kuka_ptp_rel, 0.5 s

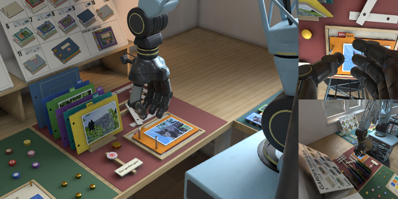R joints -13 14 -4 133 2 33 90, 499 76 93, 0 0 -100, 13 -99 0, 12, tips 0 -19 176, 30 16 178, 0 17 178, -30 16 178. Torso joints 360. Camera -335 735 747, 68 -54 -50, -62 -78 0

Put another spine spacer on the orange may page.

PTP_REL {A1 4.94, A2 8.66, A3 0.85, A4 -14.35, A5 0.05, A6 5.68, A7 -5.17}
GRIP(16.5)
